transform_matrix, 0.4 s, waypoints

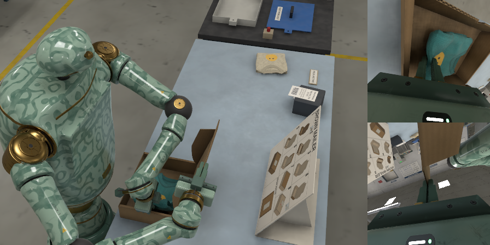R 497 -15 304, -5 100 1, -99 -5 15, 2. L 309 1 45, -2 41 -91, -4 91 42, 13. Base. Camera 775 -978 1366, -25 71 -66, 95 32 -1
right matrix: -0.154 -0.987 -0.049 0.497 -0.001 -0.050 0.999 -0.015 -0.988 0.154 0.007 0.304; gripper: 0.002
left matrix: -0.999 -0.040 -0.018 0.309 -0.044 0.909 0.415 0.001 0.000 0.415 -0.910 0.045; gripper: 0.013
base: 0.000 0.000 0.000

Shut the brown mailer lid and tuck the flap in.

right matrix: -0.157 -0.986 -0.051 0.497 -0.004 -0.051 0.999 -0.014 -0.988 0.157 0.004 0.303; gripper: 0.000
left matrix: -0.999 -0.040 -0.018 0.309 -0.044 0.909 0.414 0.003 0.000 0.414 -0.910 0.047; gripper: 0.024
